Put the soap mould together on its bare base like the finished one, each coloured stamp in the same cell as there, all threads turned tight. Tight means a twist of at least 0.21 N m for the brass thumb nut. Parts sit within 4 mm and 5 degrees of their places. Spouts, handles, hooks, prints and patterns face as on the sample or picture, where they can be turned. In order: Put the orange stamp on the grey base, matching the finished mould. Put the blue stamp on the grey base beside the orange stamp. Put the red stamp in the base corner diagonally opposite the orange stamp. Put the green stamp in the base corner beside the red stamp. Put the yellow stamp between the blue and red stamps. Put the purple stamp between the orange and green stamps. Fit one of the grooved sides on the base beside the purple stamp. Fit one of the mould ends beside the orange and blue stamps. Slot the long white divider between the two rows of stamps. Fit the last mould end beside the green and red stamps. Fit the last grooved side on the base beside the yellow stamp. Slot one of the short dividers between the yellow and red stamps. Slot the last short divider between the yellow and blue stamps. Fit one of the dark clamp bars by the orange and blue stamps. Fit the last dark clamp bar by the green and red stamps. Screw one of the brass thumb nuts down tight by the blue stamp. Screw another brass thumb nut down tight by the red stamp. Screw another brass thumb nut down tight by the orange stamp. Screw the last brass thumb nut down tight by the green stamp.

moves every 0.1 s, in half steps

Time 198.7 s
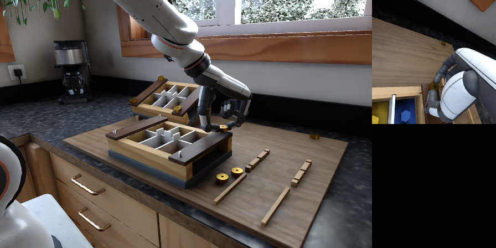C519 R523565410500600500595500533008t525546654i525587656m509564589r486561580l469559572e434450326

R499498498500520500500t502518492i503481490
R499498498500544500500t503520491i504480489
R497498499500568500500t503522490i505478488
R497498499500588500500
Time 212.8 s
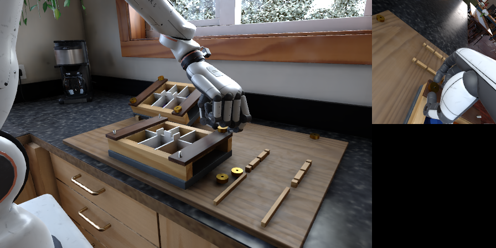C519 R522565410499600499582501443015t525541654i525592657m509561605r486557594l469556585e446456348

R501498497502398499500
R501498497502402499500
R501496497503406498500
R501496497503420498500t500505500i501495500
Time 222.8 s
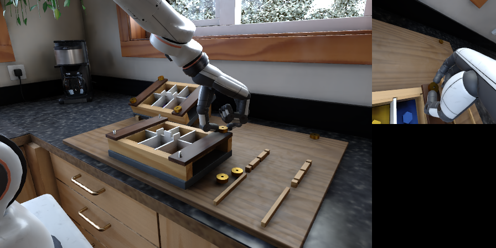C519 R523565410500600500597500526009t524545655i525589658m509561605r486557594l470556585e435450327

R497500499500540500500t501508496i502489494m500500498r500500497l501500497
R497500499500572500500t502517492i504481490m500500495r500500496l501500496
R497500499500588500500t503521490i505477487r500500496
R497498499500598500500i504479489m500500495r500500496l501501496
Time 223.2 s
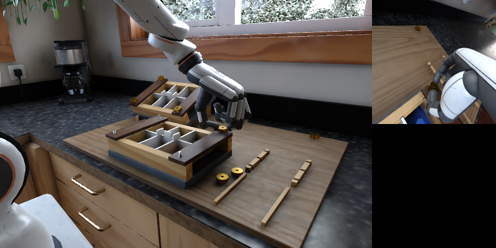C519 R522565410499600501596501473007t524546654i528587656m509561600r486557590l470556581e439451335

R496498500498602501500t503521490i503477488m500500496r500500496
R497500502498604501500m501500496r500500496l501501497
R498500501498606501500m501500496r499501496l500501497
R499500503498608501500m500500496r499501496l500501497
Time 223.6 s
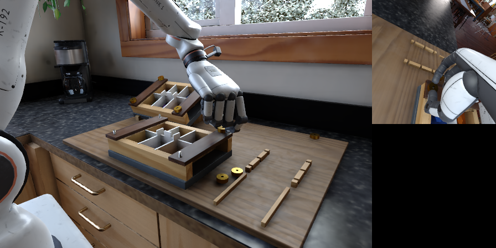C519 R522565410500600500549500413007t524546654i528587657m510561595r486557585l470557577e449458353

R499500503499606503500t503522489m500500496r499501496l500501497
R501500502501604502500m500501496r500501496l500501497
R501500502501606502500
R501500502501608502500t504522489m500502498r500502498l500501498
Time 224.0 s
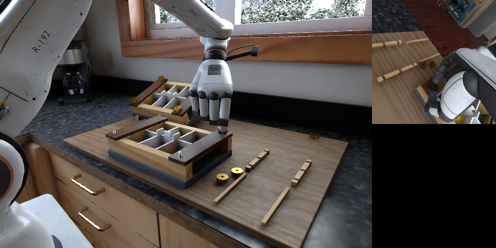C519 R522565411501600499472499404007t524546654i528587657m509562590r486558581l469559573e463470365

R503500501501604502500
R503500501501604502500
R503500498504606502500m500501499r499502499
R503500498504600502500
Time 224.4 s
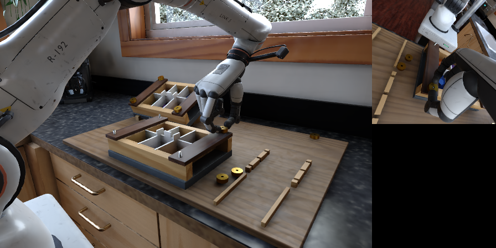C519 R522565412500600499413500450008t525546654i528587657m509564589r486560580l469559573e474477365

R503500498503592501500t502515494i500485492
R502500496503568501500t501504499i500496499m500499501r500499500
R501500497503542501500t500499500i500501500
R499500498503520501500t501498500i501502500
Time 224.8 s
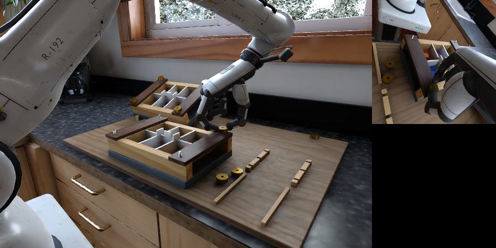C519 R523565412499600498400499493009t524545654i528588658m509563590r486559580l469559572e477475358

Rt501498500i501502500
Rt501498500i501502500
Rt500497500i500503500
Rt500497500
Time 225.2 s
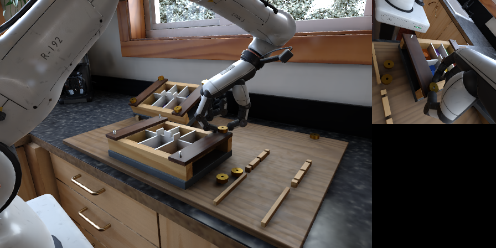C519 R523565412499600499400499493014t524542654i528591657m509563590r486559580l469559572e477474357

hold
R500498496500488500500t500499500i498501499m500499507r500500505l501498505
R500498496500472500500m500498510r500499505l500498504
R498498497500448500500t500501500i497500499m500498510r500498510l501497508
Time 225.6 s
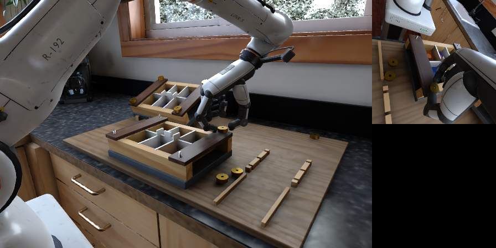C519 R523564411499600500402499479015t524541654i526592657m509561598r486559584l469557577e477475359

R496500498500422500500m499500508l500499505
R496500500499406498500m499501506r500500505l500501504
R496500500499402498500r500500503l501500502
R496498498497402499500r500500503l501500502
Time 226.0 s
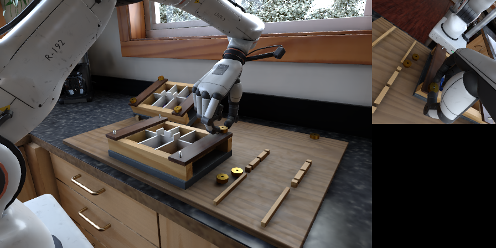C519 R522565411499600502437501422014t525542654i525592656m508562605r486557591l469557582e472476365

R500498496496402498500
R498498497496402498500r500500502l500499502
R498498497497402499500
R500498496499404498500
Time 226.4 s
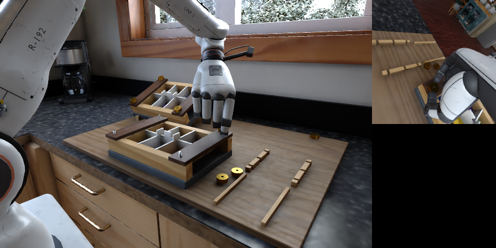C519 R522565411498600500505500400014t524542654i525592656m508562605r486557594l469556584e461468364

R500498496499404498500l501500501
R500496496499402498500
R500496496501402497500
R501496497501404497500
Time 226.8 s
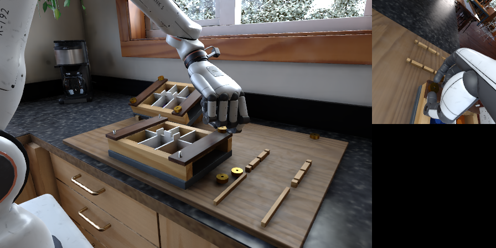C519 R522565410498600500570501428014t525542654i525592656m508562605r486557594l470556585e449458352

R499498498501402497500
R499498498502402499500
R500498496502404499500i500499500
R500496496503430498500t500504500i500495500
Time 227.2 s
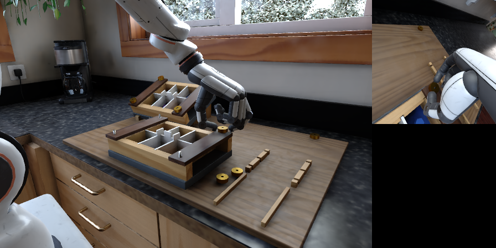C519 R523565410499600498600501491014t524542654i525592656m508562605r486557594l470556585e439451335

R498496497503464498500
Ri500495500
R500498500502506499500t500499501i500500499
R499498498502538499500t500504498i501493497m500500499r500500498l500500499
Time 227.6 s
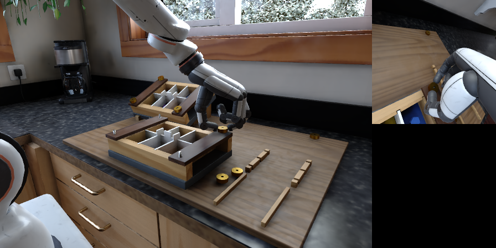C519 R523565410499600500600501495011t524544655i525590657m508562605r486557594l470556585e437450331

R497500499500574500500t502513494i503485492m500500496r500500496l500500496
R498500501500596500500t502521490i504478489m500500495r500500496l501500496
R498500501498602501500t503521490i504479489m500500495r500500496l501501496
R498500501498606501500t503522490i504478489m500500496r500500496l501501496
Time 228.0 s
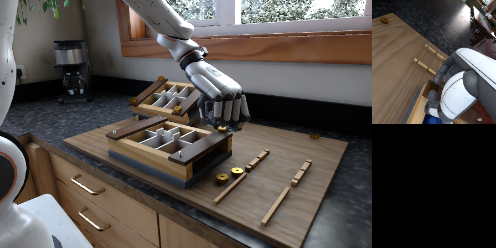C519 R522564410500600500573500432008t524546654i525588656m509562599r486557589l470556580e445455346

R498500501498606501500m500500496r500500496
R498502501498606501500m500500496r500501496l500501497
R500502500499608503500m500500496r500501496l500501497
R500502500501610502500m500500496r500501496l500501497
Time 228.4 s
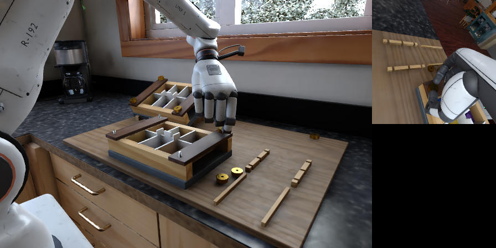C519 R522564411500600500503500400008t522546654i525587657m509562594r486558584l470558576e458466362

R500502500501612502500m501500496r499501496l500501497
R498502501501602502500
R500502500501584502500t507522489m500501497r499502498l500501498
R502502499502568503500
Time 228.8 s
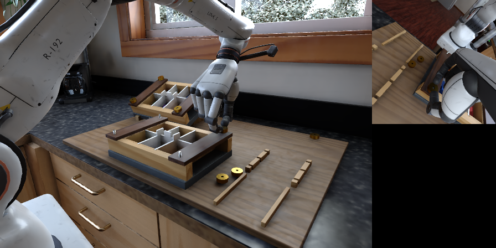C519 R522564411501600499438500421007t520546654i525586656m509563590r486559581l469559573e470475366

R502502499502554503500
R502502499501544502500m500501499r500502498
R501502497501536502500
R499502498503530501500t510522489i504480490
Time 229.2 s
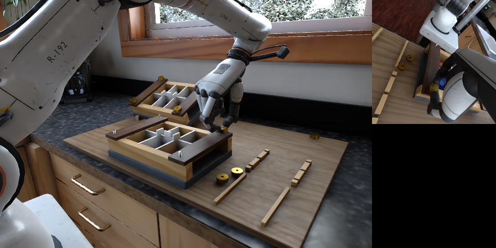C519 R522564411499600499418499442008t518546654i525586656m509564589r486561579l469559572e475477365

R500502500502522499500
R500502500500516500500
hold
Rt512523489
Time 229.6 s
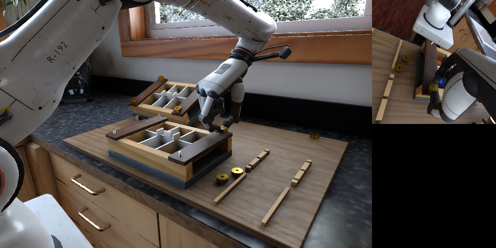C519 R522564411499600499414499449008t519546654i526586656m509564589r486561579l469559572e476477364

hold
hold
R501502497500512500500
R502502499500522500500
R502502499503526501500t513523488
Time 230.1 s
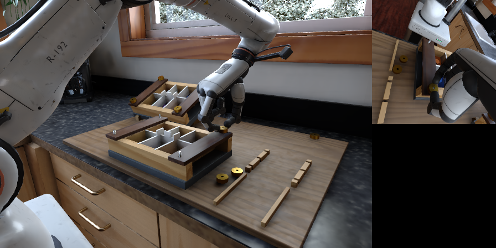C519 R522564411499600499410499457008t519546654i527587656m509564589r486561579l469559572e476477363

R502504499503524501500
R500504500500516500500
R500504500500508500500
hold
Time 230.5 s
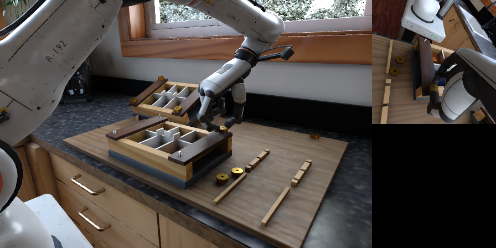C519 R522564412499600499406499465008t519546654i527587656m509564589r486561579l469559572e477476362

hold
Rt510518492i501485493
Rt504506498i500495498
Rt500499500i500501500
Rt499498500
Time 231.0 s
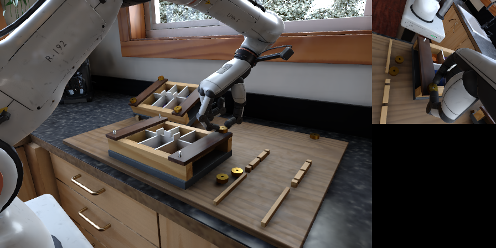C519 R522564412499600500406499465008t520546654i526587656m509564589r486561579l469559572e477476362

Rt499497500i501502500
R500502496t499497500i500503500
Rt500497500
hold
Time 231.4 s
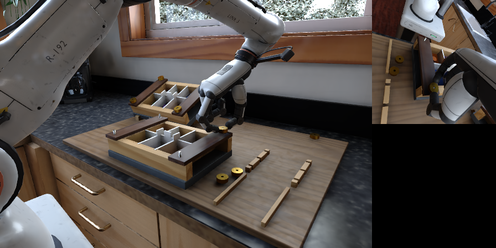C519 R522565412499600500406499466013t519543654i527590656m509564589r486561579l469559572e477476361

R499496498t502499500i499501500m500499505r500498503l501498503
R499488498t503500501m500499508r500498505l500499505
R501476497t503498501i498503501m500501510r500495507l501496506
R502466499500494500500t503498501m500500509r500498508l501498507
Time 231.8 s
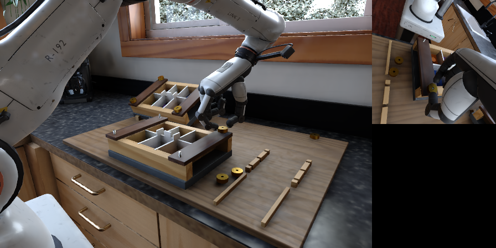C519 R522562412499600500406499466014t522542654i525591656m509563596r486558584l469557577e476476361

R506462501500486500500t502498500i499502500m500499508r500500506l500500505
R517474504500470500500m500498506r500501505l501500505
R528490506500454500500r500500503
R532500511499442498500r500500503l501500502
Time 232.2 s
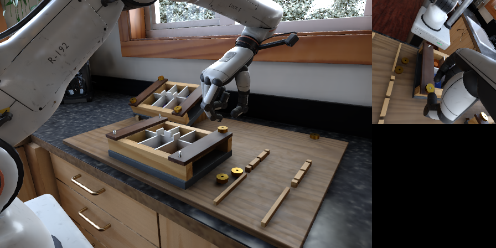C519 R526557412499600501415500447016t524540654i524593656m509561605r486558592l470555583e477478364

R533502512499434498500r500500502l500500501
R535500511497434499500
R537500510497434499500
R535500511499434498500
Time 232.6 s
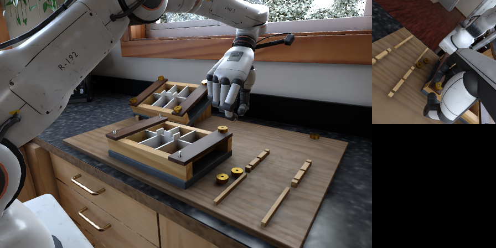C519 R534557415499600500450500414017t524540654i524593656m509561605r486557593l469555584e477484370

R537498510499432498500
R537498510501432497500
R537498510501434497500
R539498513501432497500
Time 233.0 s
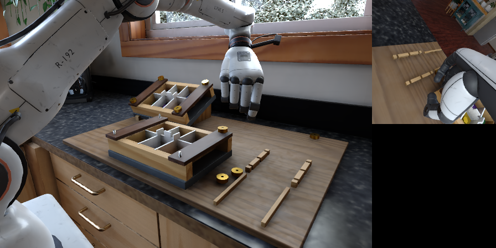C519 R542557417498600500498500400017t524540654i524593656m509561605r486557593l469555584e473481371

R542500514501434497500
R549504514501434497500
R557506516501436497500
R573512523502434496500
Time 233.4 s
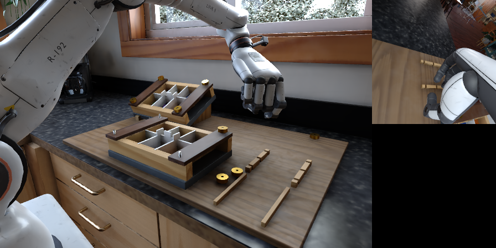C519 R552558421498600499544500410017t524540654i524593656m509561605r486557593l469555584e470477369

R588520528502432496500
R597526532502434496500
R603528533503434498500
R604526532505434497500
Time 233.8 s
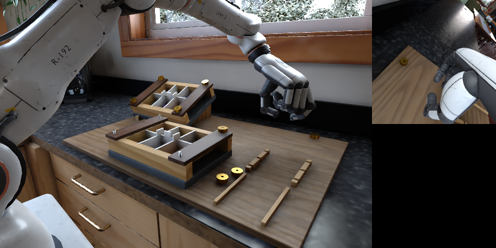C519 R573564427498600498582501442017t524540654i524593656m509561605r486557593l469555584e475480368

R602526531505434497500
R596524530505438497500
R590524527504444495500
R571528520506456494500
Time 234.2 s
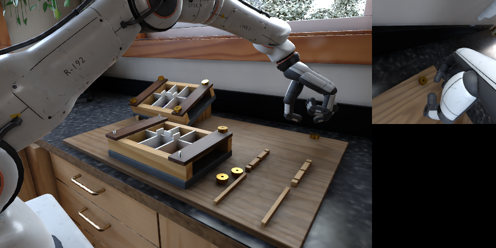C519 R594570433497600497599502485017t524540654i524593656m509561605r486557593l469555584e484488367

R546532514507472496500
R526530508505484497500
R509524504
R501512502
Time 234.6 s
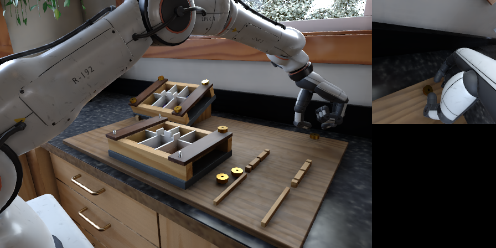C519 R600576435498600499600502499017t524540654i524593656m509561605r486557593l469555584e488492367

hold
R499500498
hold
hold
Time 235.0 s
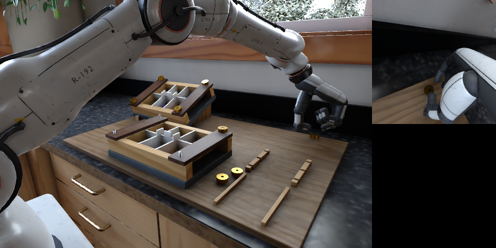C519 R600577435499600500600501499017t524540654i524593656m509561605r486557593l469555584e488492367

R499504498
R499514498
R499522498
R499526498
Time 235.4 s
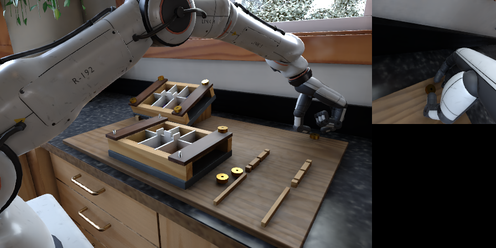C519 R600580435499600500600501499017t524540654i524593656m509561605r486557593l469555584e489493367

R497522499
R497514499
R499504498
Rt501503500i500498500
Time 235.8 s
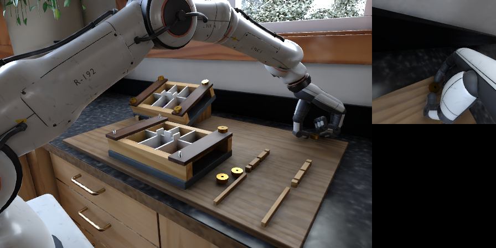C519 R600583436499600500600501499017t524540654i524593656m509561605r486557593l469555584e489494367

Rt500505500i500495500
hold
Rt500503500i500495500
Rt500501499i500497499
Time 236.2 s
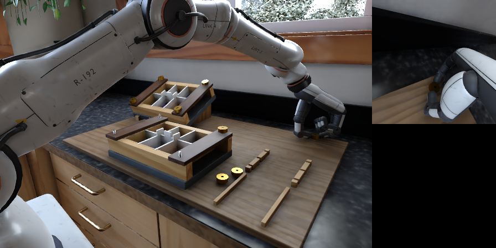C519 R600583435499600500600501499011t524543655i525590657m509561605r486557593l469555584e489494367

Rt501508496i501491495m500500497r500500497l501501497
Rt502515493i503485492m500500495r500500496l501501496
Rt502516493i503484492r500500496
R497496499t502517494i503483493m500500495r500500496l501501496
